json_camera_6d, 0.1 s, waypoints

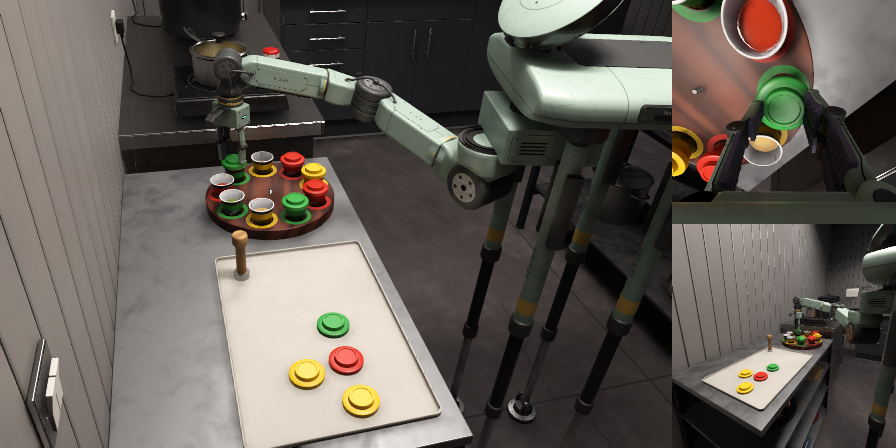R -274 -187 1566, -4 82 57, -84 -34 42, 45. Base. Camera 1657, 5 -82 -57
{"arm": {"position": [-0.274, -0.187, 1.566], "rotation": [-0.538, 0.462, -0.705, -0.842, -0.338, 0.421], "gripper": 0.045}, "base": [0.000, 0.000, 0.000]}

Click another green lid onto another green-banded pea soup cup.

{"arm": {"position": [-0.274, -0.178, 1.571], "rotation": [-0.538, 0.462, -0.705, -0.842, -0.339, 0.421], "gripper": 0.039}, "base": [0.000, 0.000, 0.000]}
